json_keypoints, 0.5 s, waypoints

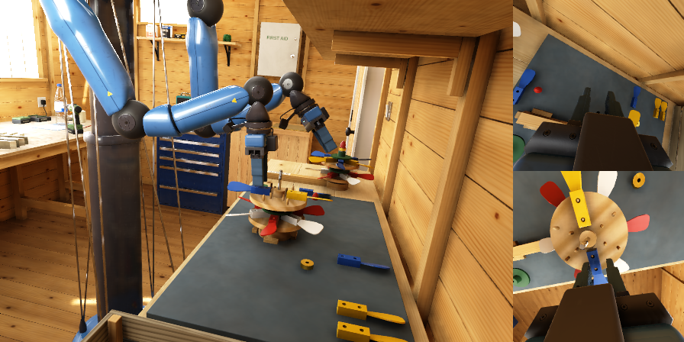R 443 129 167, 9 5 -99, 47 -88 0, 30. L 486 386 235, 60 21 -77, 64 -71 30, 30. Base. Camera 1003 -512 432, -64 72 -27, 73 68 8
{"right": {"points": [431.4, 122.7, 286.5, 430.8, 150.4, 167.1, 454.3, 106.6, 167.2]}, "left": {"points": [414.3, 360.8, 328.0, 502.1, 368.8, 243.0, 470.3, 404.0, 228.0]}, "base": [0.0, 0.0, 0.000]}

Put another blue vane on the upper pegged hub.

{"right": {"points": [426.5, -48.9, 315.4, 468.4, -16.5, 204.8, 466.4, -66.0, 200.8]}, "left": {"points": [329.3, 473.1, 229.8, 374.4, 469.1, 116.3, 349.7, 507.6, 114.3]}, "base": [0.0, -0.1, 0.000]}
